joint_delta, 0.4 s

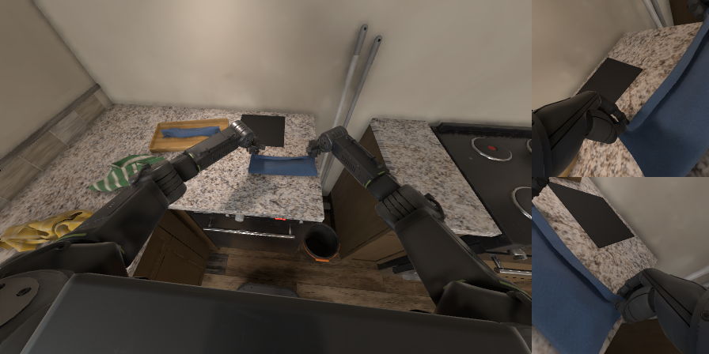R joints 54 19 -56 56 41 -54 18, 669 -141 956, -7 -1 -100, 97 22 -7, 0, tips 14 42 100, 17 51 105, 4 48 104, -11 45 102, -23 47 92. L joints 57 18 -66 58 42 -54 30, 663 110 957, -7 1 -100, -98 19 7, 0, tips 11 -43 101, 20 -47 105, 2 -47 106, -11 -41 102, -23 -42 91. Torso joints 882. Base. Head 6 54. Camera 128 7 1542, 58 6 -81, 10 -100 0

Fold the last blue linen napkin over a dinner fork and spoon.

R512465501414519535449500t503520487i499481492m500494497r500500500l500500500 L506464501417520534451500t506476485i496519491m502511494r500500500l500500500 B500500500
